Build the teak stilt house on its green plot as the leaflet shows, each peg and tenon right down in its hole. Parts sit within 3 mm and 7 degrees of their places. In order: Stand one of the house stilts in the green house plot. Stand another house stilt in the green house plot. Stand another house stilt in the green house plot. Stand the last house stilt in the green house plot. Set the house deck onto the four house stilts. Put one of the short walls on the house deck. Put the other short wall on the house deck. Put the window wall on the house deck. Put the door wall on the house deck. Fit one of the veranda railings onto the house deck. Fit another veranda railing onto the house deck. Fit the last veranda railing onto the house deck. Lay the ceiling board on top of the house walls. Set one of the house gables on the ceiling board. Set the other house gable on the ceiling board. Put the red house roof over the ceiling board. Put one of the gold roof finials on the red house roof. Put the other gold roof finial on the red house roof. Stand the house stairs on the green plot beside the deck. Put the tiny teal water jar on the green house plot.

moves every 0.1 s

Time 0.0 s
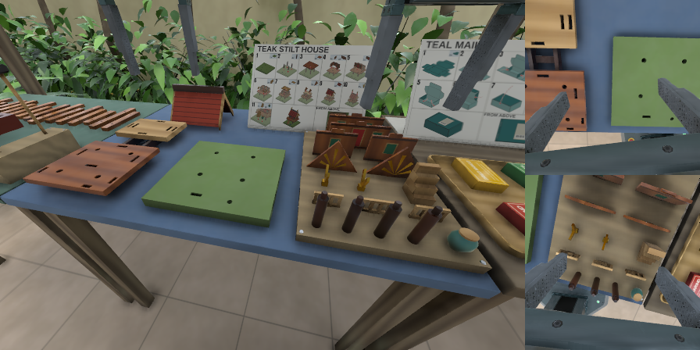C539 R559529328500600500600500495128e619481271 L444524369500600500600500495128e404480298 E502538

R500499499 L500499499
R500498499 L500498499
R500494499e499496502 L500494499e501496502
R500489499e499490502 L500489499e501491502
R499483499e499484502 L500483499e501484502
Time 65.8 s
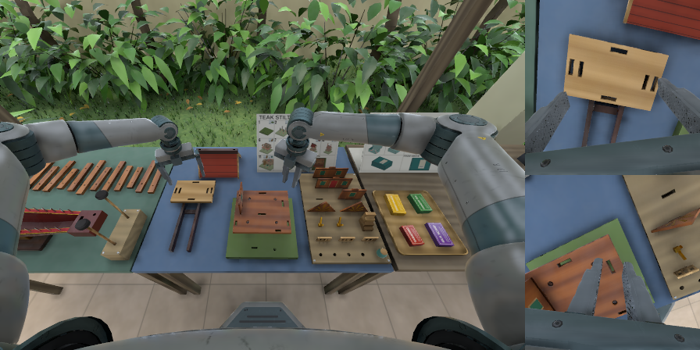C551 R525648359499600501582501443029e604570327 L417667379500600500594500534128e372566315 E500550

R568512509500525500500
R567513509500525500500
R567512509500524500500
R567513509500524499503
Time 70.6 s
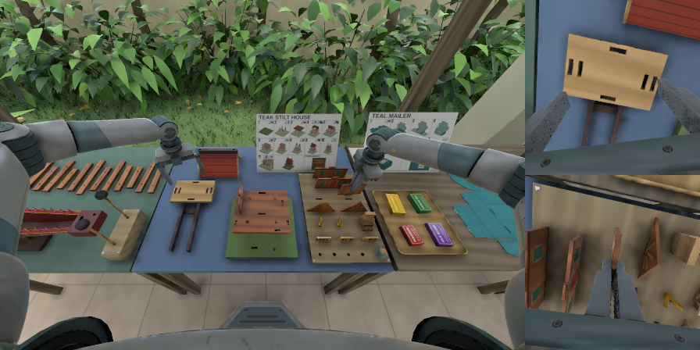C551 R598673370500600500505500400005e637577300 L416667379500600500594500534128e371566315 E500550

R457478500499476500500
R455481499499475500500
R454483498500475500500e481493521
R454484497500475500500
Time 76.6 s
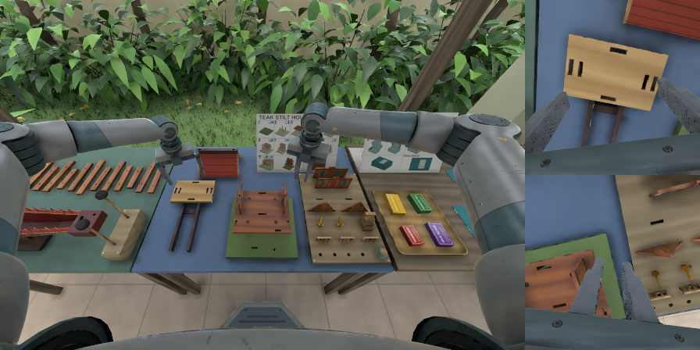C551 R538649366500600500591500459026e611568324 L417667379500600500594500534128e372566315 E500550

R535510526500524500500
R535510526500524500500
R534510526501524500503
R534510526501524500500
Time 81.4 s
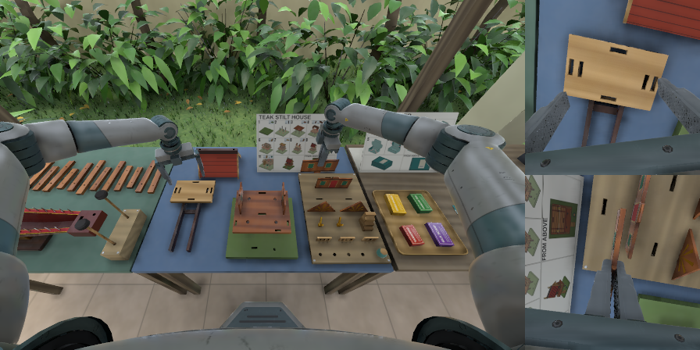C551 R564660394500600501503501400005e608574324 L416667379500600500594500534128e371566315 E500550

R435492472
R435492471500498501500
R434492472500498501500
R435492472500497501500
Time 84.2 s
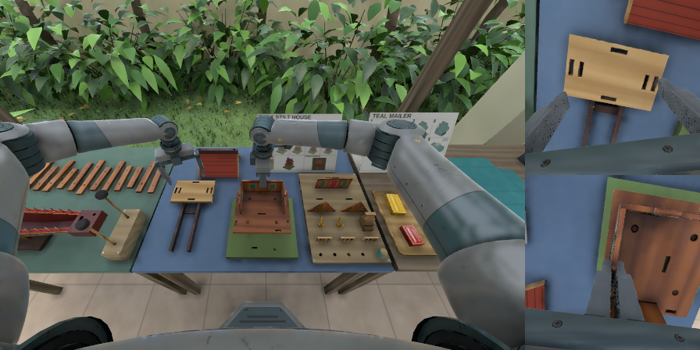C551 R500658364500600500499500400005e579578334 L417667379500600500594500534128e372566315 E500550

R501509499
R501506499
hold
R501501498
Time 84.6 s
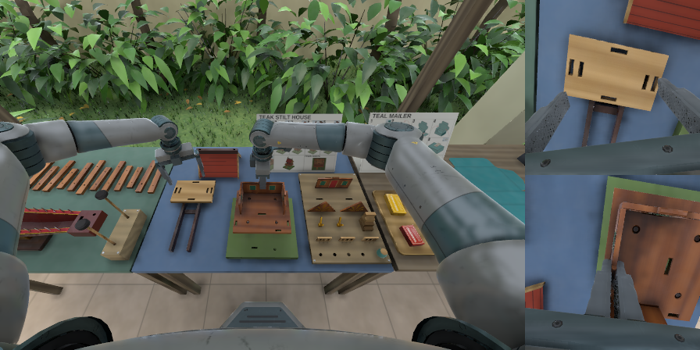C551 R500661364500600500499500400005e578580334 L417667379500600500594500534128e372566315 E500550

hold
hold
R501501499500500501521
hold
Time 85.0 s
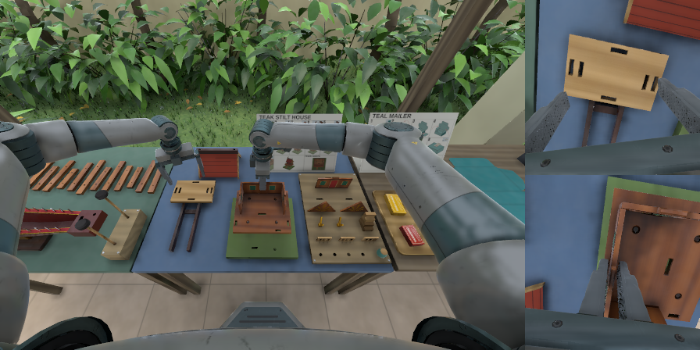C551 R500661364500600500499500400014e578580334 L417667379500600500594500534128e372566315 E500550

hold
hold
R501491498
R501479498
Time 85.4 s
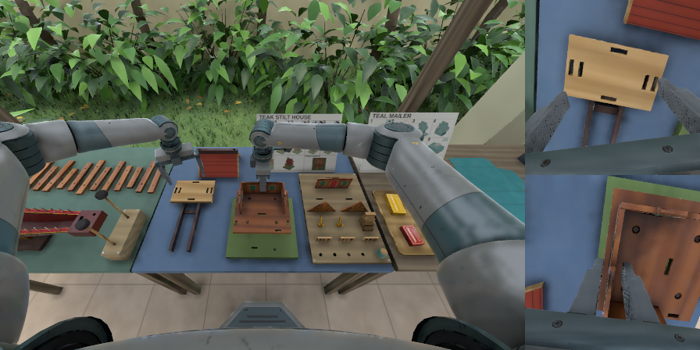C551 R500660364500600500499500400026e578580333 L417667379500600500594500534128e372566315 E500550

R502467499
R505460500
R515463503
R530474507
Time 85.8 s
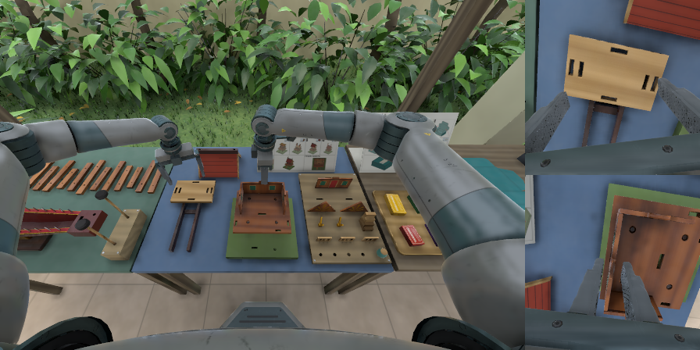C551 R502648365500600500499500400026e581573334 L417667379500600500594500534128e372566315 E500550

R545487511
R556498513
R563506515
R565511516
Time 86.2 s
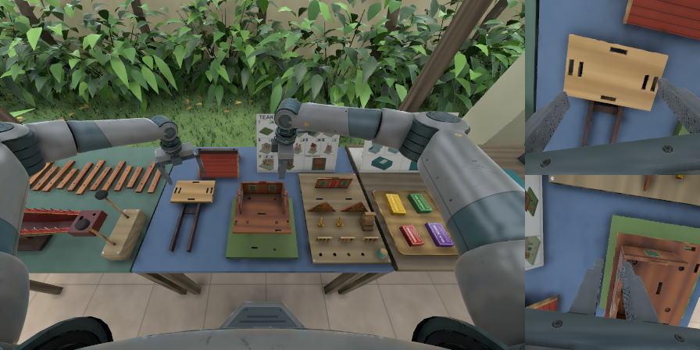C551 R520648369499600500499500400026e594571331 L417667379500600500594500534128e372566315 E500550

R565513516500500500503
R564514516
R564515515
R564515516
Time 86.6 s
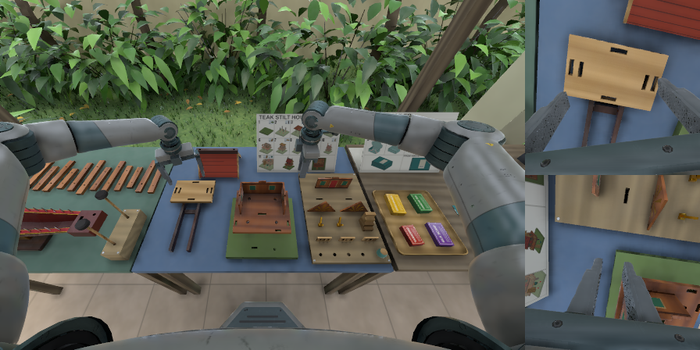C551 R542653375499600500499500400029e608573324 L416667379500600500594500534128e372566315 E500550

R564515516
R564515516
R563516515500500499503
R563518515
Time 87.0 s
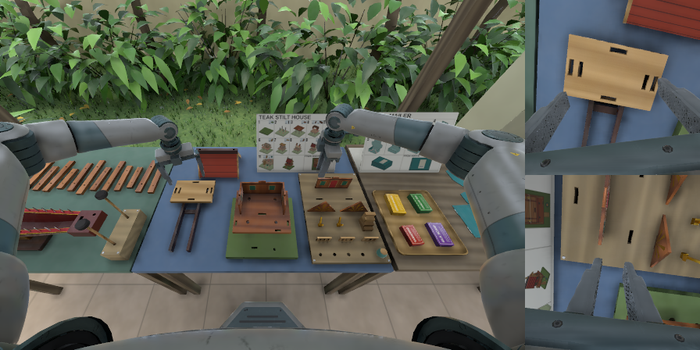C551 R563659381500600499499499400032e618574318 L416667379500600500594500534128e371566315 E500550

R560521515
R556524514
R546526511e505508493
R532525507
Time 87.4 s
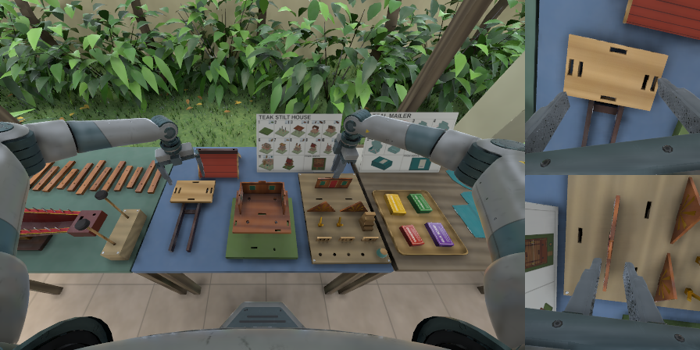C551 R581667385500600499499499400032e622577314 L416667379500600500594500534128e371566315 E500550

R518519503
R507511501
hold
hold
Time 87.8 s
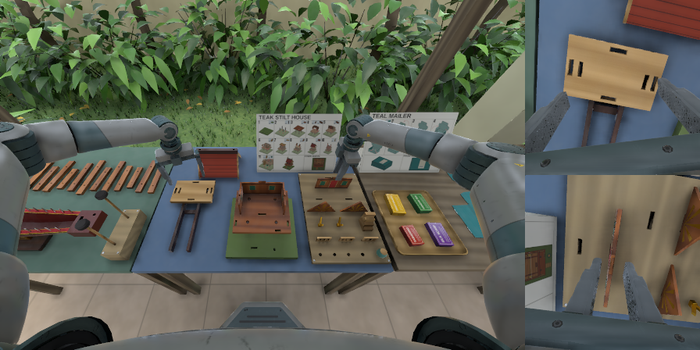C551 R584671386500600499499499400032e622579314 L416667379500600500594500534128e371566315 E500550

R500499499501500500500
hold
hold
R500506499
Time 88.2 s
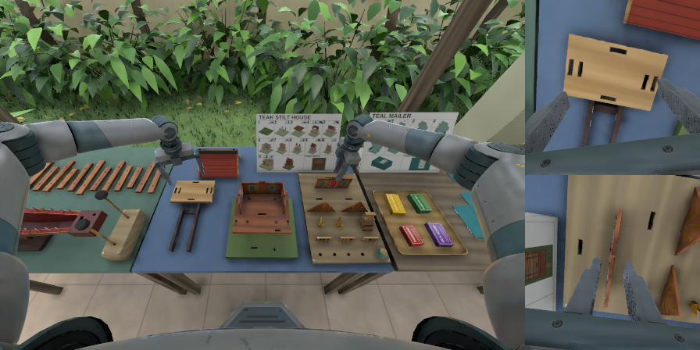C551 R584671386500600500499500400032e623579313 L416667379500600500594500534128e371566315 E500550

R499514499
R499522499
R500525499
R500523499
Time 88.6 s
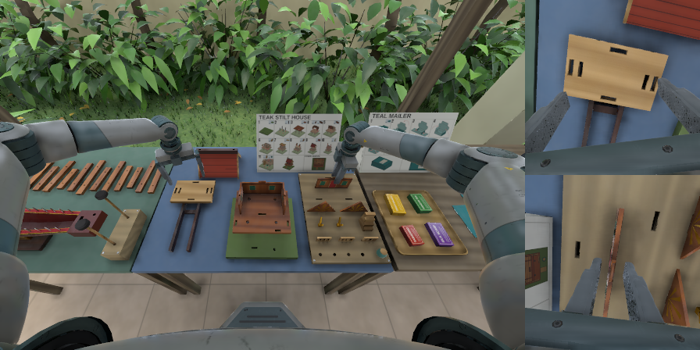C551 R584678386500600500499500400032e621582314 L416667379500600500594500534128e372566315 E500550

R500518499
R499511499501499500500
hold
hold
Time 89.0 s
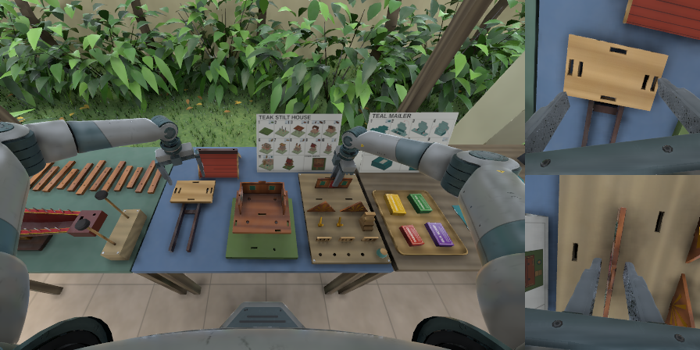C551 R584683386500600501500501400032e619585314 L416667379500600500594500534128e371566315 E500550

R501499499500500500468
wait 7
R499498499
hold
hold
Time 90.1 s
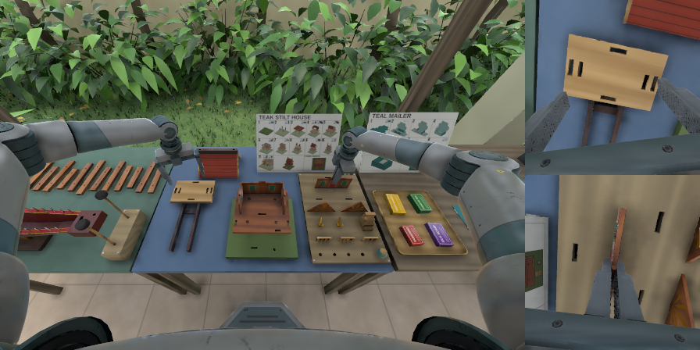C551 R584683386500600500500500400005e619585314 L416667379500600500594500534128e371566315 E500550

hold
R500488499
R499476498
R497460497
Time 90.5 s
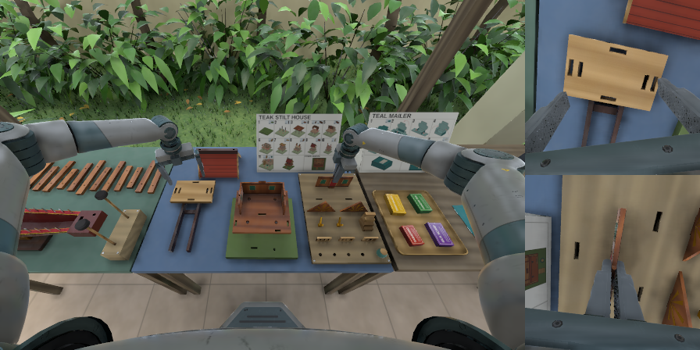C551 R584678386500600501500501400005e620583314 L416667379500600500594500534128e371566315 E500550

R493450493500501500500
R485443487
R477442480499502500500
R467446473
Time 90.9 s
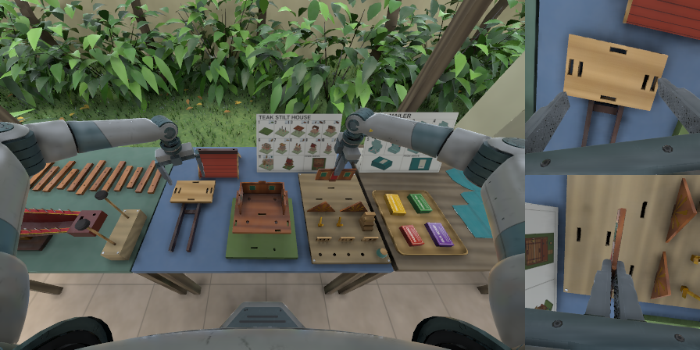C551 R579660382500600501498501400005e625575312 L416667379500600500594500534128e371566315 E500550

R460451467499502500500
R454459462
R450465460499502500500
R448470458e492487509
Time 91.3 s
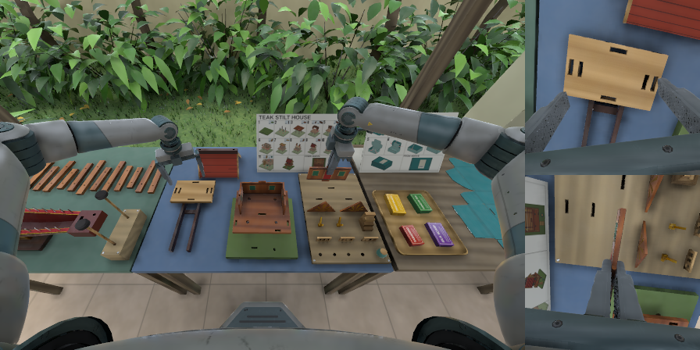C551 R566648372501600501497501400005e627569313 L416667379500600500594500534128e371566315 E500550

R447472457499502501500
R447473457499502501500
R448473457
R448473458500502500500
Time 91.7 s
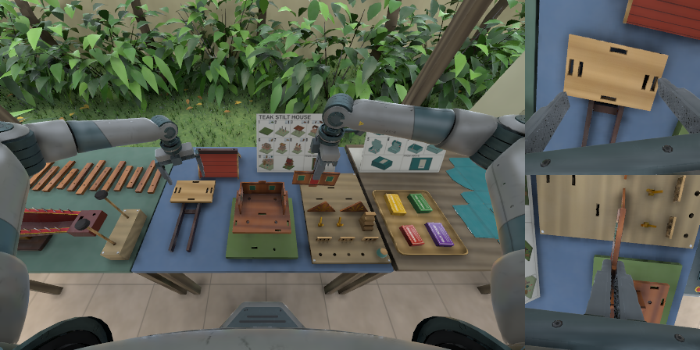C551 R548638358500600501494501400005e622565317 L416667379500600500594500534128e372566315 E500550

R448473457500502500500
R447474457
R447477457499502501500
R448487458
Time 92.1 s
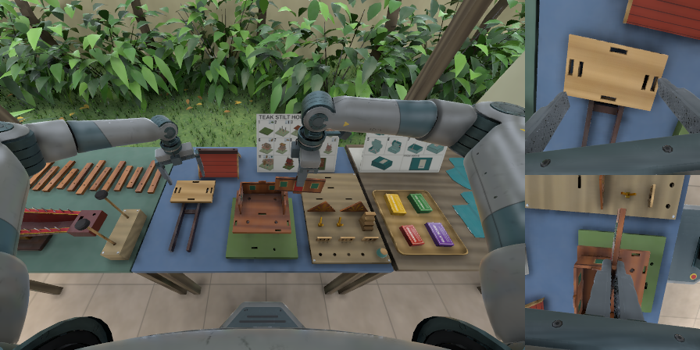C551 R530630344500600501492501400005e612562324 L416667379500600500594500534128e372566315 E500550

R451502459499502500500
R458522465
R467540472500502500500e468526511
R478553480 Le503498502
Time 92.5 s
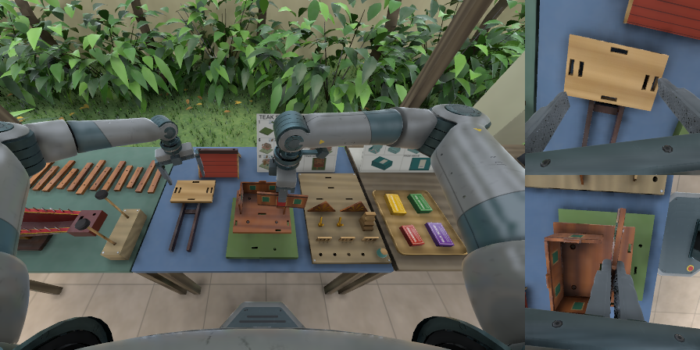C551 R514637331501600500490500401005e599566330 L417667379500600500594500534128e372566315 E500550

R486558488500502501500
R490550496
R489537502
R483521511
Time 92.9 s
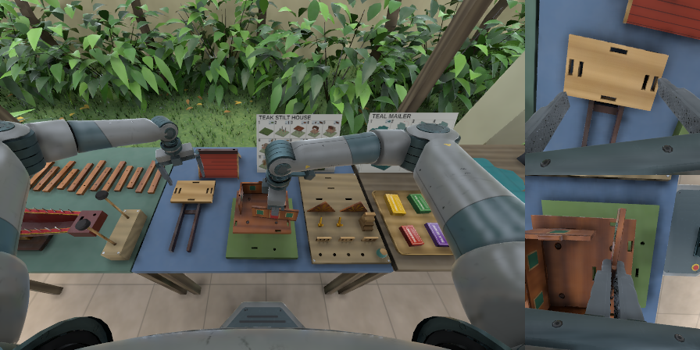C551 R509654330500600500489500401005e594578330 L416668379500600500594500534128e372565315 E500550

R476510517
R473504520
R476501518
R485500511
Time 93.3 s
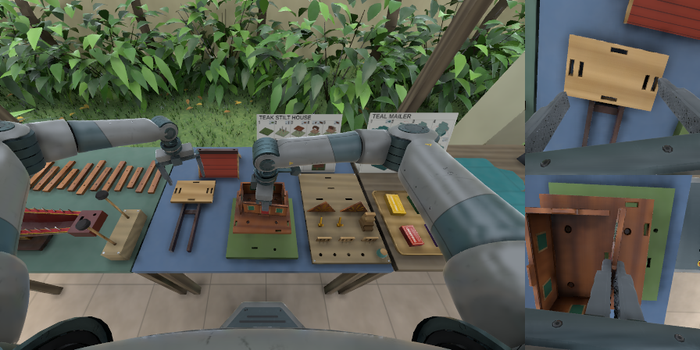C551 R502656336500600500489500401005e586580332 L417668379500600500594500534128e372565315 E500550

hold
R499498500
hold
hold
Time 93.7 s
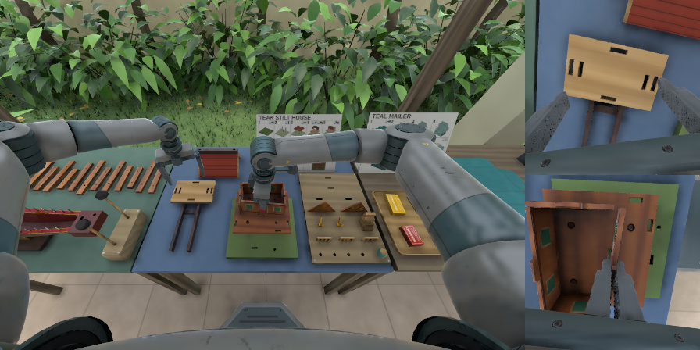C551 R500656338500600500489500401005e584580332 L417667379500600500594500534128e372565315 E500550

hold
R498501500500499500500
R497502501500498500500
R497502501500495500500
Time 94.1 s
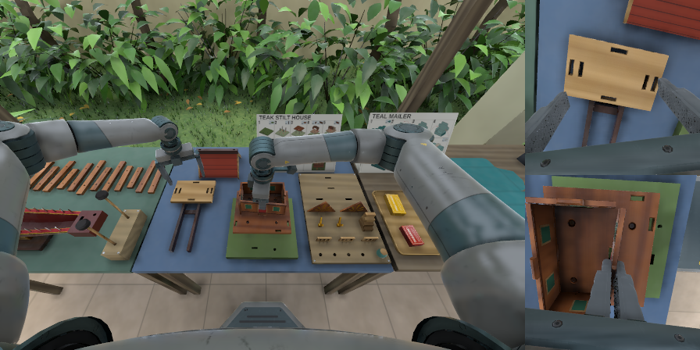C551 R499657338500600500490500400005e583580332 L417668379500600500594500534128e372565315 E500550

R499501502500494500500
R501501501500493501500
R501500501500494501500
R502501500
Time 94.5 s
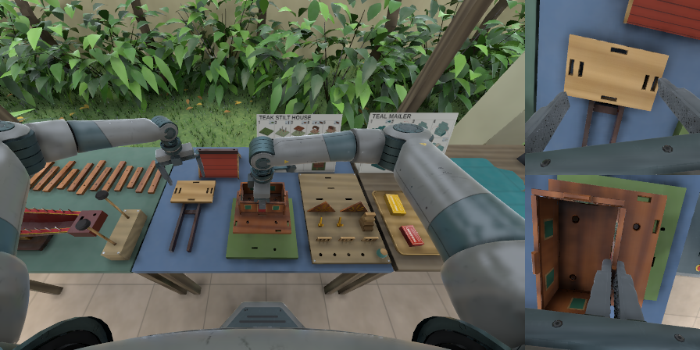C551 R499657339500600500497500400005e583580332 L417668379500600500594500534128e372565315 E500550

R502502500500498500500
R502505499
R501508499
R501509499
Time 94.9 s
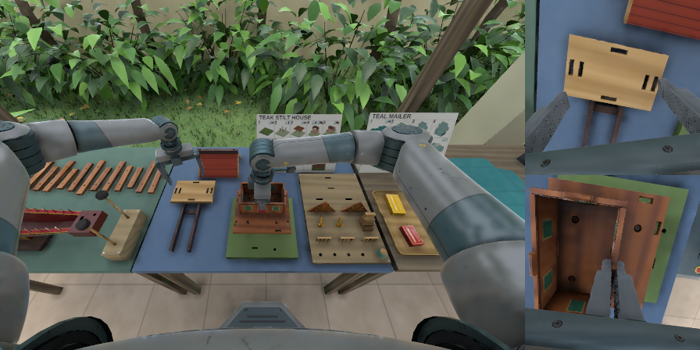C551 R499659339500600500499500400005e583581332 L417668379500600500594500534128e372565315 E500550

R501509499
R501506499
R501503499
hold
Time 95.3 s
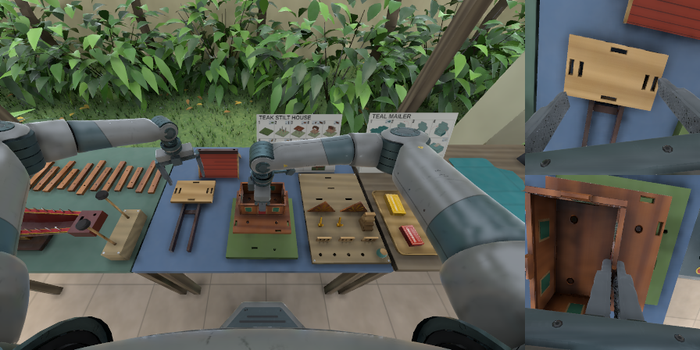C551 R499661339500600500499500400005e583582332 L417668380500600500594500534128e372565315 E500550

hold
hold
R501501499500500500521
hold
hold
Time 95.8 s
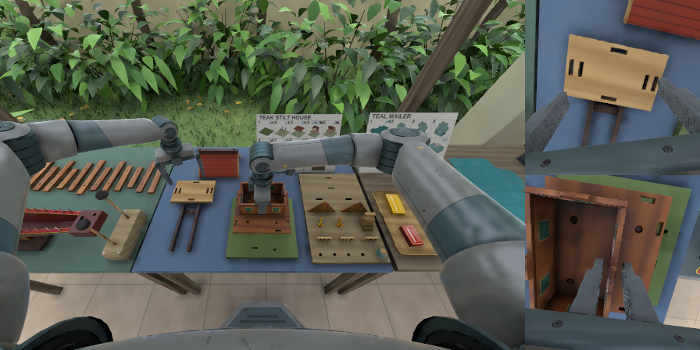C551 R499662339500600500499500400026e583582332 L417668379500600500594500534128e372565315 E500550

hold
R501492499
R501480499
R502467499
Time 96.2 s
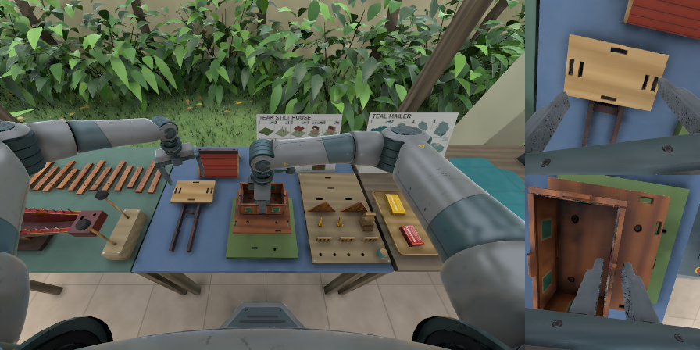C551 R499660339500600500499500400026e583581332 L417668379500600500594500534128e372565315 E500550

R503458498
R510461492
R520471485
R533488477
